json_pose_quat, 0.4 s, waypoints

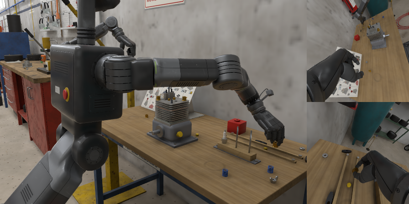R 630 -407 815, 25 -6 -97, -22 -98 0, 4, tips 15 33 124, 17 59 125, 7 45 63, -10 42 57, -22 41 52. L 412 364 1112, 0 0 -100, -50 87 0, 14, tips 16 -27 124, 15 -68 125, 6 -44 74, -10 -41 66, -22 -39 60. Base. Camera -352 -892 1233, 58 78 -24, 80 -60 -1
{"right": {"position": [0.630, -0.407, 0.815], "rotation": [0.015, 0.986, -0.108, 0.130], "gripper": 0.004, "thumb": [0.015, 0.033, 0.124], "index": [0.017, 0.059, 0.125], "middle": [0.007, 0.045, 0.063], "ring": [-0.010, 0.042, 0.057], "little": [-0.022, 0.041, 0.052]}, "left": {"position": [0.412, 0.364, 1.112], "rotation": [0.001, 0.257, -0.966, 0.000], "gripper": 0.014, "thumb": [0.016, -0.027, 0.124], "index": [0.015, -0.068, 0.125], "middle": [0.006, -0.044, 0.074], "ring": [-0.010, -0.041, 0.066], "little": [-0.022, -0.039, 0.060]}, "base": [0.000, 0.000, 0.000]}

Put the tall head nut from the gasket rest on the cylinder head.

{"right": {"position": [0.586, -0.346, 0.864], "rotation": [-0.012, 0.985, 0.114, 0.127], "gripper": 0.000, "thumb": [0.017, 0.049, 0.118], "index": [0.019, 0.042, 0.119], "ring": [-0.010, 0.042, 0.056], "little": [-0.021, 0.041, 0.052]}, "left": {"position": [0.411, 0.364, 1.113], "thumb": [0.016, -0.026, 0.124], "middle": [0.006, -0.043, 0.073], "ring": [-0.010, -0.041, 0.065], "little": [-0.021, -0.039, 0.060]}}
